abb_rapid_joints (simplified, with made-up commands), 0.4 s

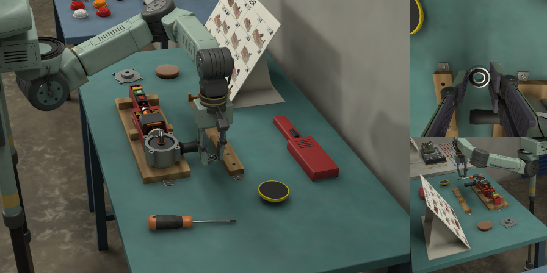R joints -14 110 80 103 69 94 0, 593 -311 98, 1 -1 -100, -100 0 -1, 30. Torso joints 618. Base. Camera 178 -1494 974, 26 79 -55, 95 -30 3
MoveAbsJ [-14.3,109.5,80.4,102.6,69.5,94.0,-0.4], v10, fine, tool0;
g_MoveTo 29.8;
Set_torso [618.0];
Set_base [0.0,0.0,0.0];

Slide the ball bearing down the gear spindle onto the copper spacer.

MoveAbsJ [-25.9,112.3,68.6,115.2,60.6,98.1,-5.5], v300, fine, tool0;
g_MoveTo 18.1;
